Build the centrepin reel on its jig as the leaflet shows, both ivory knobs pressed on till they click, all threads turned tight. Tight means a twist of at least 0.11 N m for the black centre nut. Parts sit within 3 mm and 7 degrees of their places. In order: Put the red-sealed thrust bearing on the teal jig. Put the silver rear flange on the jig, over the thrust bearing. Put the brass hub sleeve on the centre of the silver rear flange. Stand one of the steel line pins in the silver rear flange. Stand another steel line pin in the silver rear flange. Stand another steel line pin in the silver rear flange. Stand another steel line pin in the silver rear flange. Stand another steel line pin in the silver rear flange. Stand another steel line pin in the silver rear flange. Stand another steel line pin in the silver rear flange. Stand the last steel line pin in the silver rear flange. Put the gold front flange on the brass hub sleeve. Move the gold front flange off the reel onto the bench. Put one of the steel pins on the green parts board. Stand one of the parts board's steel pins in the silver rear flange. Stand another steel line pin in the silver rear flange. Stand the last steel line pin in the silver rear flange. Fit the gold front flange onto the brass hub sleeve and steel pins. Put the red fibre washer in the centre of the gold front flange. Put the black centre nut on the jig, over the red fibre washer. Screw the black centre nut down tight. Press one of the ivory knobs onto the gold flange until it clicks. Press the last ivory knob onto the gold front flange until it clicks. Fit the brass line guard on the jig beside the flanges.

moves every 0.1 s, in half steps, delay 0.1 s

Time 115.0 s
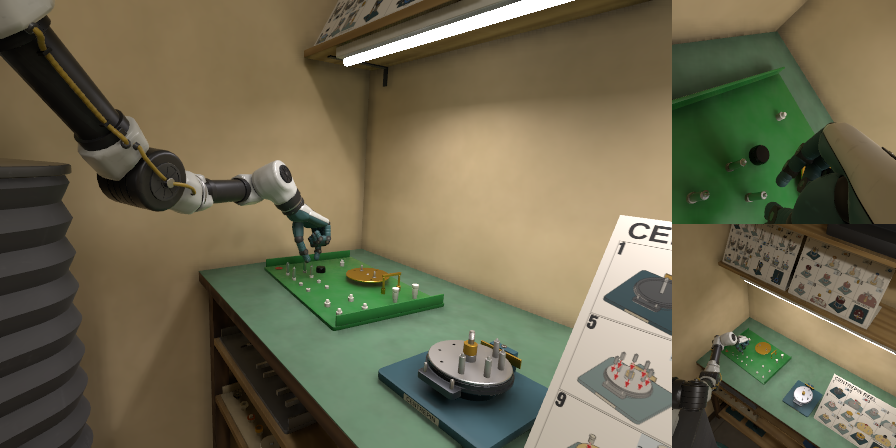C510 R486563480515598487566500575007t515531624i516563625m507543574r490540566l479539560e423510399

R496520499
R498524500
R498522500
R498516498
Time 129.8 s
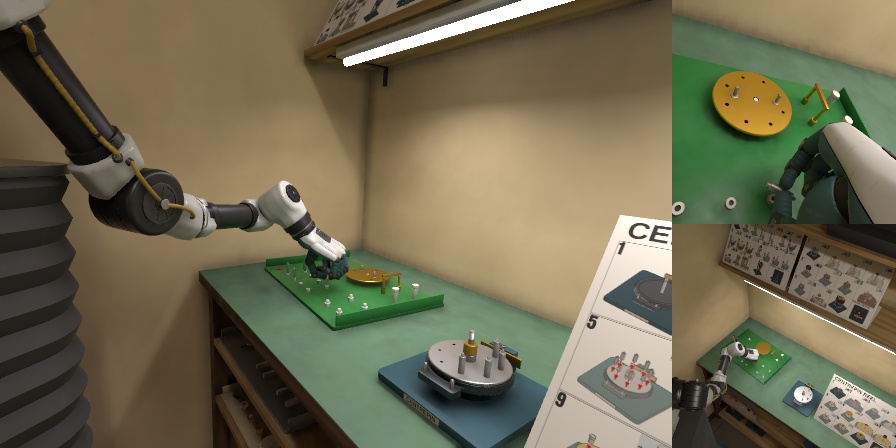C510 R497573462501599515600500497000t518536606i519554608m506545563r490542557l478542552e426518388

R498496500t501504499m500501499r500501499l500500499
hold
R498498498
R499502496
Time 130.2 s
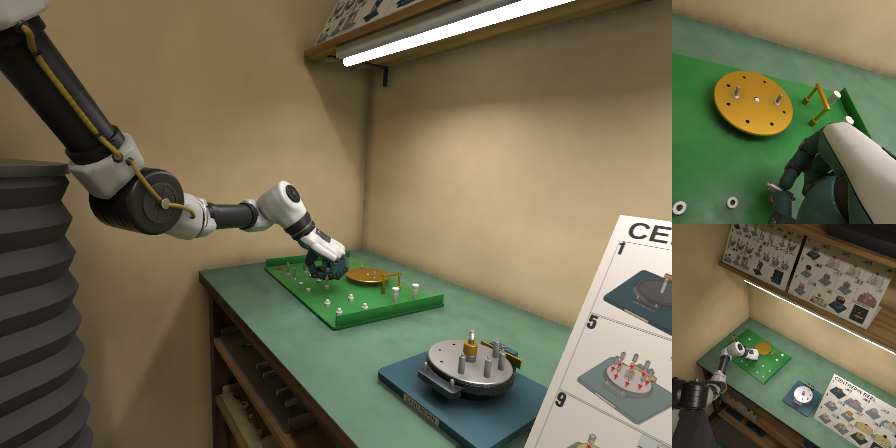C510 R497573462501599515600500497000t518536606i519554608m506545562r490543556l478542551e426518389

R499504496
R497506496
R498506498
R498508498
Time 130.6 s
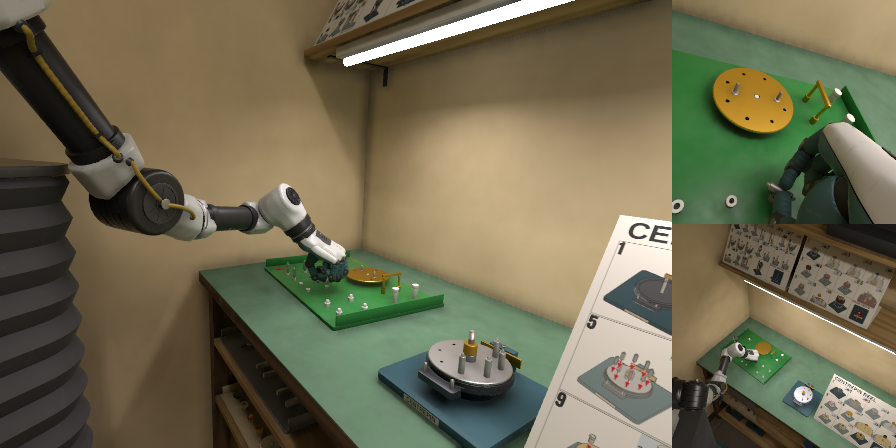C510 R497575461501599515600500497000t518536606i519554608m506545562r490543556l478542551e426518388

R498506500
R498506500
R498504500
R498504498
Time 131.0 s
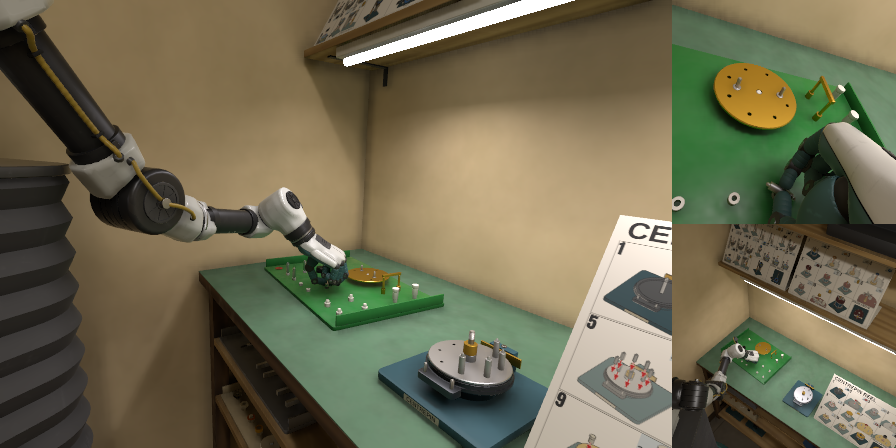C510 R497577461501599515600500497000t518536606i519554608m506545562r490543556l478542551e427517389

R498496498
hold
hold
hold
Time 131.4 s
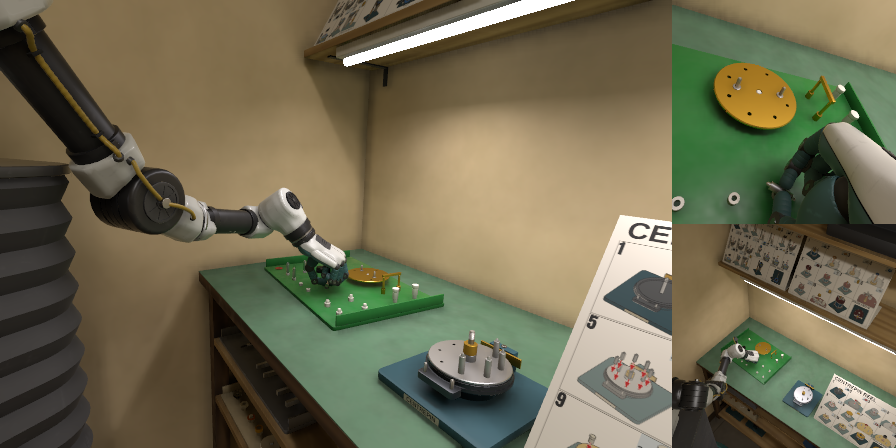C510 R497577461501599515600500497000t518536606i519554608m506545562r490543556l478542551e427517389

hold
hold
Rt501503499
Rt500501500i500498499
Rt500499500i500501500
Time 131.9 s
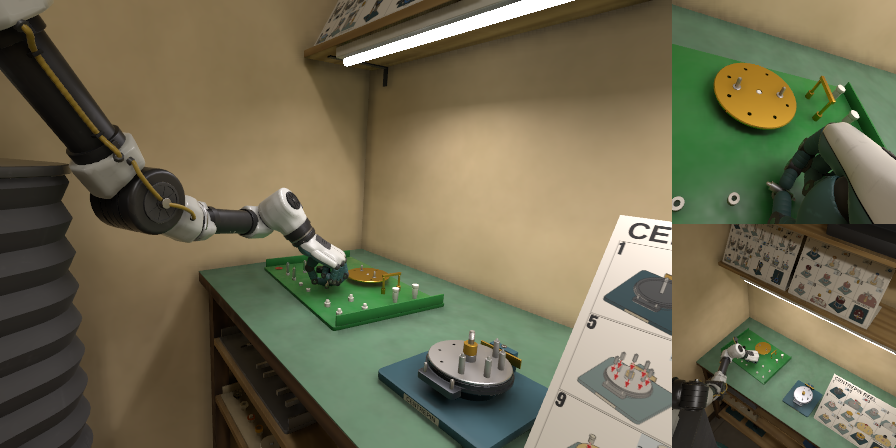C510 R497577461501599515600500497000t518536606i519554608m506545562r490543556l478542551e427517389

Rt500497500i500503500
Rt500495501i499505500
Rt500493500i499509500m500499505r500500503l500499501
Rt500497500i499507500m500498507r500498506l501498505
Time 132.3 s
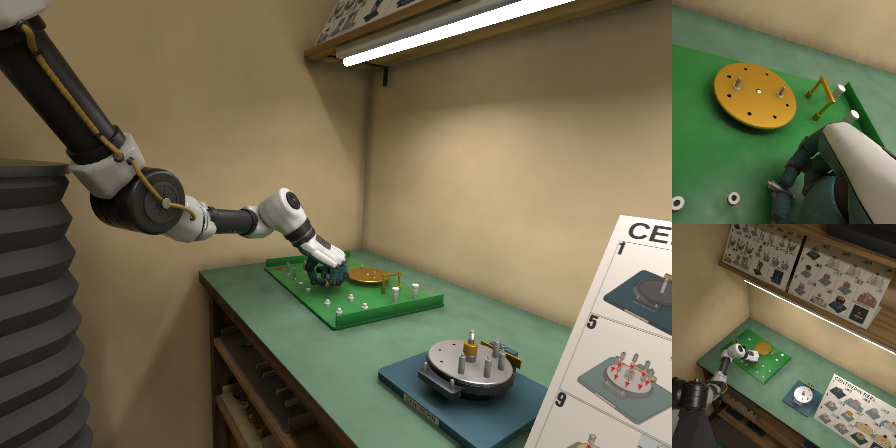C510 R497577461501599515600500497005t518532607i518558608m506545563r490543556l478542551e427517389

Rm500498507r500499504l500498504
Rt500501500i500501500m500500506r500498505l501499506
Rm500500505r500499504
Rr500498503l501499504
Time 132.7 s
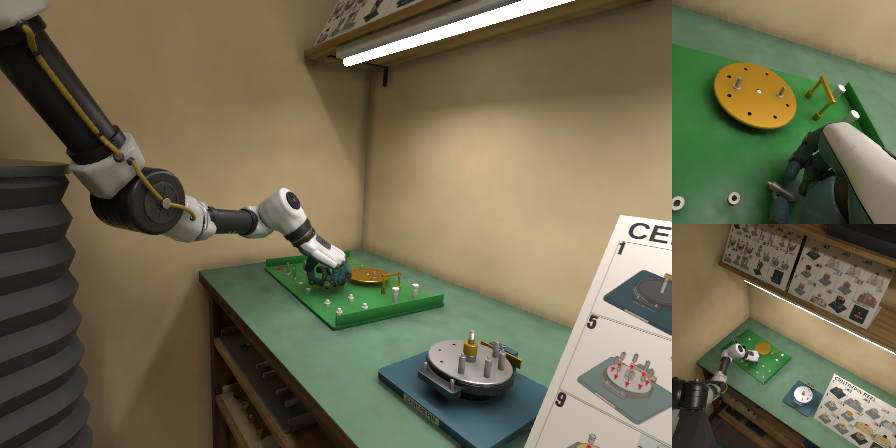C510 R497577461501599515600500497008t518530607i518564608m506543572r490541563l478539557e427517389

Rr500500502l500500502
Rl500500501
Rr500500501
hold
hold
R498498498
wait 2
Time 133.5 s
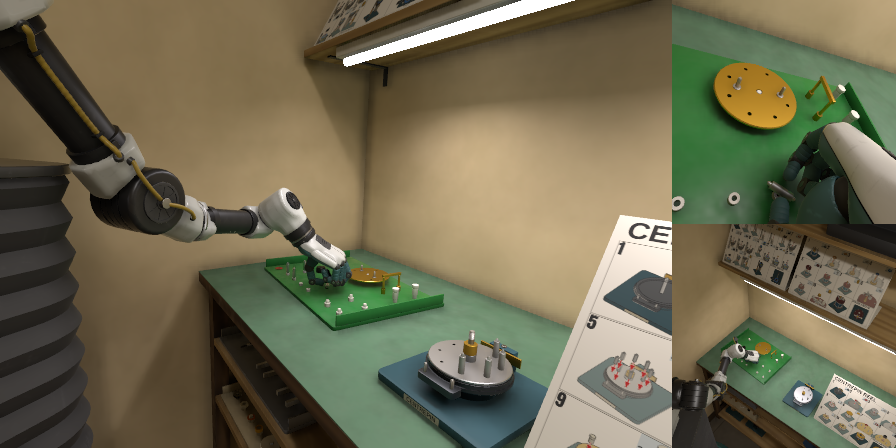C510 R497577461501599515600500497008t518530607i518564608m506543574r490540566l478539560e427517389

hold
R496490499
R496482499
R496474499
R498470498
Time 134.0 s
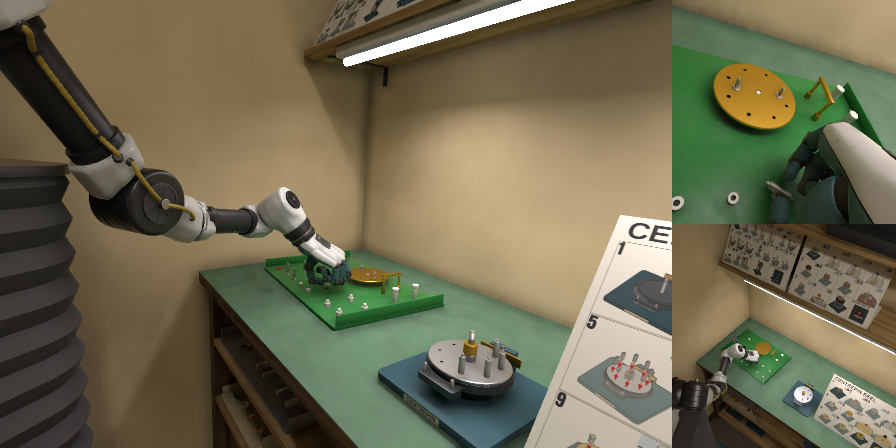C510 R497575461501599515600500497008t518530607i518564608m506543574r490540566l478539560e426518388

R498470500
R498476500
R498486500
hold
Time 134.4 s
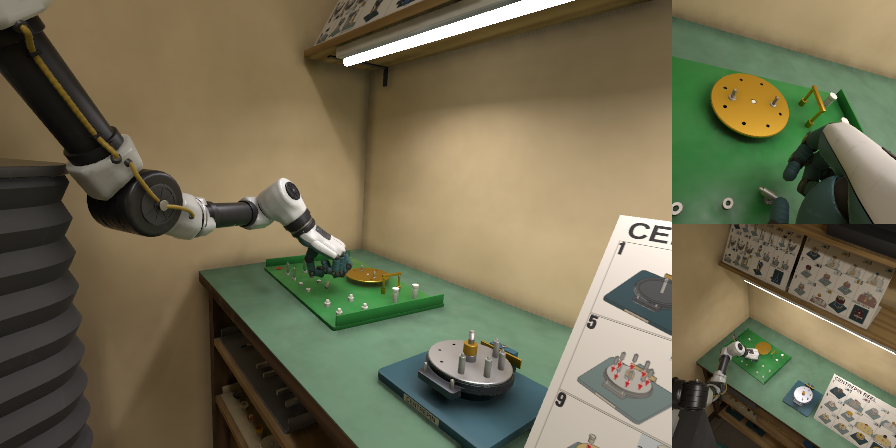C510 R497571461501599515600500497008t518530607i518564608m506543574r490540566l478539560e426518388

R498496498
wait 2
R498492498
R498488498
R498488500
